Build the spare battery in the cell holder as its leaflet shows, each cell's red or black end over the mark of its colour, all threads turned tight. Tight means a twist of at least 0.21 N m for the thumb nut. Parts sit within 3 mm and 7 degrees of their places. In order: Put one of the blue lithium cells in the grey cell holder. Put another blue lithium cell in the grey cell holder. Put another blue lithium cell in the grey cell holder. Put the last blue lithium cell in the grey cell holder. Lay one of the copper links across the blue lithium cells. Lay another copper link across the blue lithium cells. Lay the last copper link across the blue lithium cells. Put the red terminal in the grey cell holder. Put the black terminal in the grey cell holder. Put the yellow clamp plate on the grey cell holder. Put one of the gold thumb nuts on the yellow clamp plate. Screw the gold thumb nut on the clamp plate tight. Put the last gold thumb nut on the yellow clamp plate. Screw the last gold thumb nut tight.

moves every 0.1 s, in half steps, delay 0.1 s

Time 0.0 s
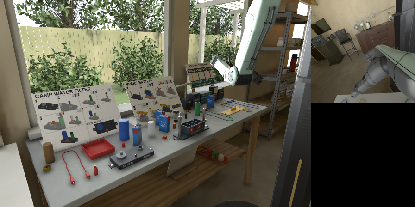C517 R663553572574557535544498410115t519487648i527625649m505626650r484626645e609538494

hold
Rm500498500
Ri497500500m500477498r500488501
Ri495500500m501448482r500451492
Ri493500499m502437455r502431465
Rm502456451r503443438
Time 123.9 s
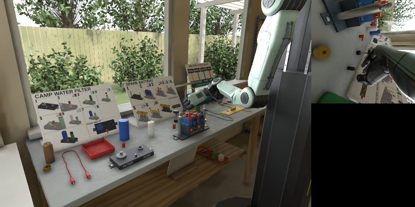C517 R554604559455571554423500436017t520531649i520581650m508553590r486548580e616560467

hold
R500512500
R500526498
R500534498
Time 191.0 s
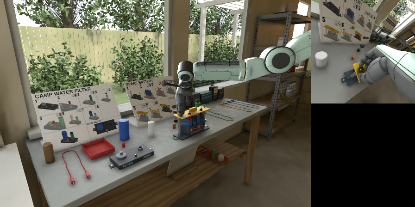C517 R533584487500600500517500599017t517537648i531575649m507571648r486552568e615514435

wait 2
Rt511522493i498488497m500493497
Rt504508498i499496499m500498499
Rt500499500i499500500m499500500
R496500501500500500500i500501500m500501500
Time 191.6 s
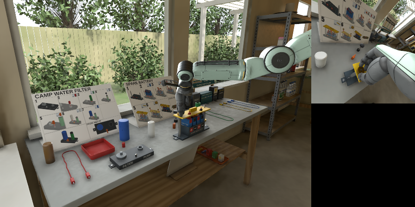C517 R533584487500600500518500598019t516536648i531576649m508572648r486552568e615514435

R496500499t501500500
Rt501500500i500501500m500501500
Rt502499500i500503500m500503500
Rt503494500i500507500m500509500r500498503
Rt504491500i500509500m501513500r500499506
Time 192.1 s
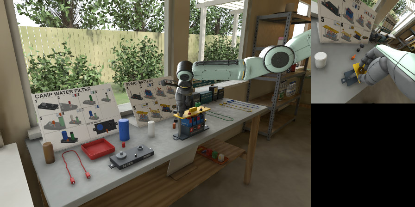C517 R533584487500600500518500598026t516532648i531579650m507576649r486552568e614513435

Rt503494500i500506500m501510501r500499506
Rt501498500i500502500m501504501r500499507
Rm500500501
Rr500498504
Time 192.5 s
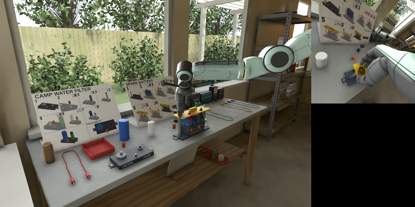C517 R533584487500600500518500598042t520526648i531586650m508587650r487550576e614513435

R500500500m500499500
hold
R500498500r500500501
R500494500
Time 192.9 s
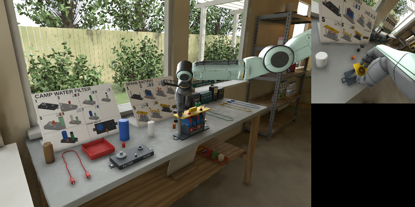C517 R533584487500600500518500598041t519526648i531586650m508586650r487548579e614513435

R500478500
R503464504500498500500t500499500i500501500m500501500
R515464526500490500500
R526470548500482498500
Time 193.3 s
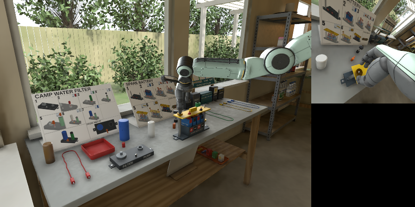C517 R533578488500600500516500599041t519526648i531586650m508586650r487548580e615515435

R536476565500474500500
R546484579500466500500
R555492588500460500500
R559496588500458500500
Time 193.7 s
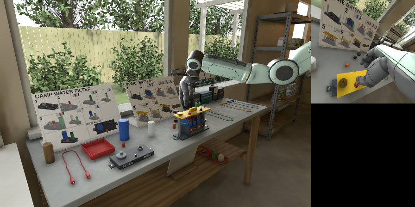C517 R543573506500600500489500599042t519525648i531587650m508587650r487548580e629529443

R564502587500456500500
R568506585500454500500
R570514584500456500500
R571524578500456500500
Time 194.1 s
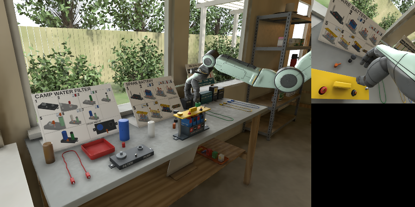C517 R558575525501600500456501590042t519525648i531587650m508587650r487548580e644537452

R571538572500456502500
R570550565500458502500
R566564555500462500500
R557576544502468500500
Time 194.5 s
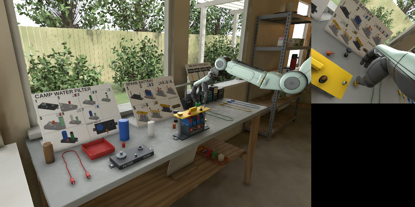C517 R572583538500600500432501573042t519525648i531587650m508587650r487548580e653540458

R544586532502476502500
R528586518500486502500
R515572508500492500500
R506552503
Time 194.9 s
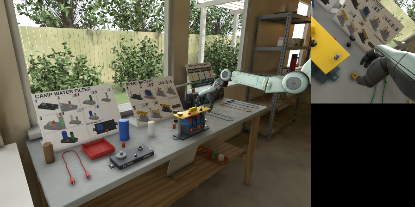C517 R580601544500600500421500561043t519525648i531587650m508587650r487548580e660541462

R500534500
R500516498
R500504498
hold
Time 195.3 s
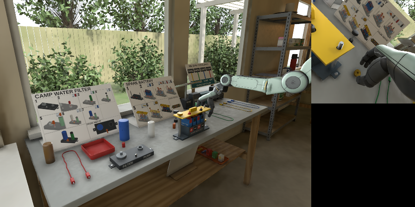C517 R581608545500600500420500560043t519525648i531587650m508587650r487548580e660540463

hold
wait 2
R500520500
R500538500
R500540500
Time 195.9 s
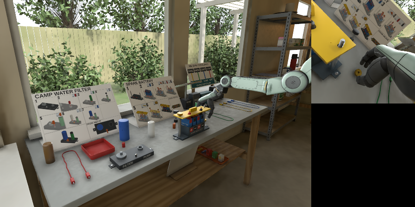C517 R581612544500600500420500560043t519525648i531587650m508587650r487548580e660540463

R500532500
R500518500
hold
hold
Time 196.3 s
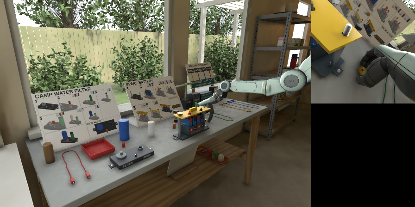C517 R581616545500600500420500560043t519525648i531587650m508587650r487548580e659539464

Rt500501500i500499500m500498500
Rt500504500i500496500m500495500
hold
Rt500504500i500496500m500495500
Rt500503500i500496500m500495500
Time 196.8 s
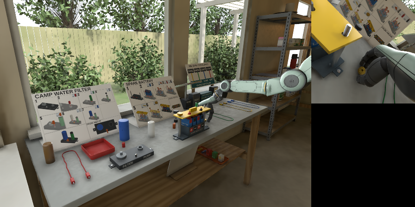C517 R581616545500600500420500560036t520528648i531584650m508583650r487548580e659539464

Rt500503500i500496500m500495500
Rt500503500i500496500m500495500
Rt500503500i500496500m500495500
Rt500503500i500496500m500495500
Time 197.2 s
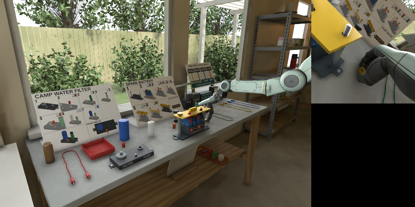C517 R581616545500600500420500560026t520532648i531578650m508576650r487548580e659539464

Rt500504500i500496500m500499500
Rt500499500i500496500
Rt500506498i499498499m500496498r500500499
Rt501513497i499496498m499492497r500500496
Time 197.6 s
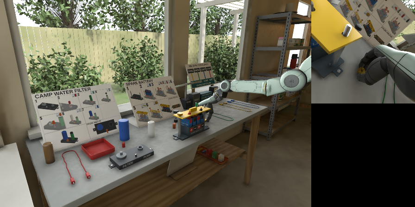C517 R581616545500600500420500560023t520532649i531575650m508574650r487548580e659539464

Rt501515496i499496498
R500496500t501514497i499494499r500500496
R500484500r500500497
R500472500i499493498r500500497
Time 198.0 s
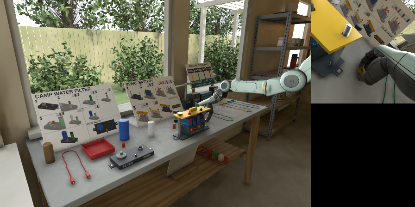C517 R581616545500600500420500560020t520535648i531575650m507573650r487548575e659539464

R500468500r500501497
R500470500
R500482500i499494498r500501497
R500494500
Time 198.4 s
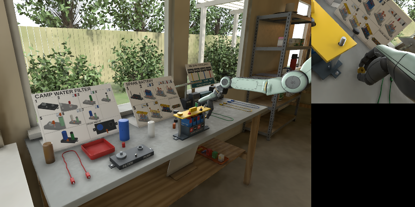C517 R580610545500600500420500560020t520535648i531575650m507573650r486549572e660540463

R500498500t500512497r500501497
hold
hold
Rr500502499
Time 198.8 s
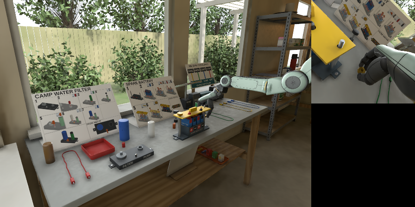C517 R580609545500600500420500560020t520535648i531575649m507573650r486550568e660540463

hold
hold
R498478498500498500500
R497452496500496500500
R489430489500488500500t500513496m500493497
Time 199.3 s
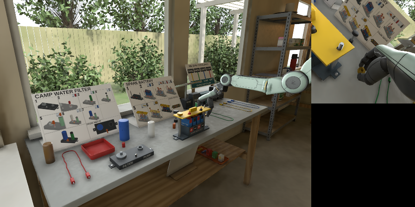C517 R580604544500600500419500559020t520535648i531575649m507573650r486552567e660541462

R482418482500478500500t500516496i499493498m500492497
R478410469500470500500t501518495i498492498m500491497
R475410457498464500500i498491497m500490496
R477418441498460500500
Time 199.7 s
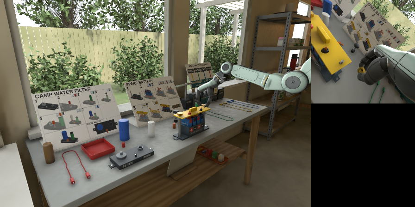C517 R576587539499600501410499544019t519536648i531575650m508573650r486552567e659540463

R483430429500458500500
R489458426500460500500
R494486433498468500500
R499512460496482499500
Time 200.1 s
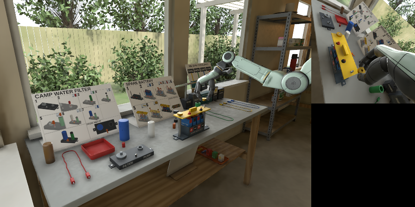C517 R573575524499600502401499515019t519535648i530575649m508573650r486552567e658541461

R500524488
R500520500
R500508500t501515496i499493498m500492497
Rt500512497i499494498m500493497
